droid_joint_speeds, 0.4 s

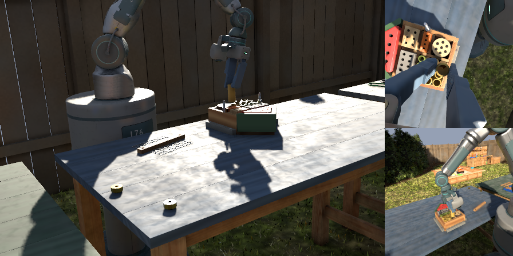R joints -46 26 112 -9 55 -25, 358 294 902, -6 -25 -96, -98 21 1, 27. Torso joints 126. Base. Camera 1367 -916 1191, -68 68 -28, 71 70 -5

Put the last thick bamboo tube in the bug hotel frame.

[0.01, 0.01, 0.01, -0.01, -0.03, 0.00, 1.00, 0.000, 0.000, 0.000, 0.000]
